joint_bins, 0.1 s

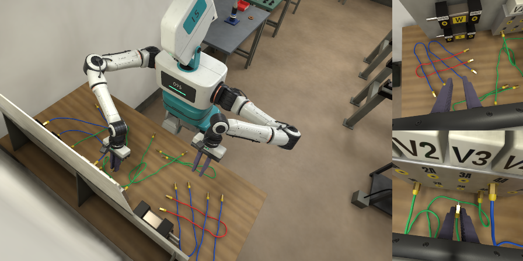R joints 108 16 -121 90 -92 59 75, 560 -73 69, 33 -1 -94, -2 -100 1, 15. L joints 122 75 -95 130 -85 92 55, 400 302 240, 36 0 -93, 0 -100 0, 26. Torso joints 326. Base. Camera 767 444 1095, -51 -26 -82, -56 83 9

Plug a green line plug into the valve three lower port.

127 127 128 124 129 128 125 0 128 128 128 128 128 128 128 52 128 128 128 128
